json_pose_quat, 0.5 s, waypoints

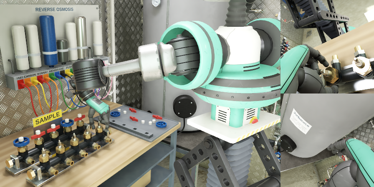R 264 -355 486, -1 0 -100, 88 -48 -1, 96, tips 15 -12 123, 21 106 124, 4 106 125, -13 107 122, -28 104 102. L 434 288 83, 0 0 -100, 83 56 0, 29, tips 15 -16 124, 15 -77 125, 7 -43 74, -10 -40 63, -22 -40 58. Base. Camera -505 753 597, 77 -56 -32, -58 -81 1
{"right": {"position": [0.264, -0.355, 0.486], "rotation": [0.004, -0.859, -0.512, 0.004], "gripper": 0.096, "thumb": [0.015, -0.012, 0.123], "index": [0.021, 0.106, 0.124], "middle": [0.004, 0.106, 0.125], "ring": [-0.013, 0.107, 0.122], "little": [-0.028, 0.104, 0.102]}, "left": {"position": [0.434, 0.288, 0.083], "rotation": [0.000, 0.471, 0.882, 0.002], "gripper": 0.029, "thumb": [0.015, -0.016, 0.124], "index": [0.015, -0.077, 0.125], "middle": [0.007, -0.043, 0.074], "ring": [-0.010, -0.040, 0.063], "little": [-0.022, -0.040, 0.058]}, "base": [0.000, 0.000, 0.000]}

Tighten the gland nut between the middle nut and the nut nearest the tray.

{"left": {"position": [0.421, 0.324, 0.124], "rotation": [0.002, 0.390, 0.921, 0.001], "middle": [0.007, -0.044, 0.073], "ring": [-0.010, -0.040, 0.065], "little": [-0.021, -0.039, 0.059]}}
